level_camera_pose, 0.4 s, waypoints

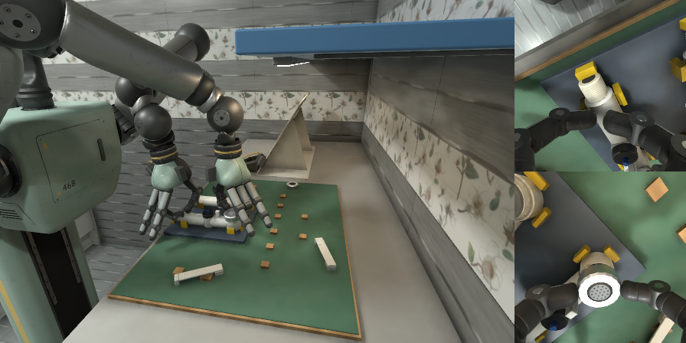R -64 335 567, 2 100 -3, 63 -3 -78, 34, tips 0 -27 129, 23 102 130, 0 24 130, -23 101 131. L -185 347 592, 18 98 0, 65 -12 75, 5, tips 0 12 129, 23 -102 130, 0 -11 131, -23 -101 130. Base. Camera 397, -1 37 93, 100 2 0
R484584392502600497563497422034t500500500i500500500m500500500r500500500 L454587398518598500565488575005t500500500i500500500m500500500r500500500 B500500500

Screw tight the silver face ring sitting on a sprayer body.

R484584392500600497507497400018t500505498i500490508m500494498r500493506 L454588398518598500565488575009t500500501i500498499m500497503r500499499
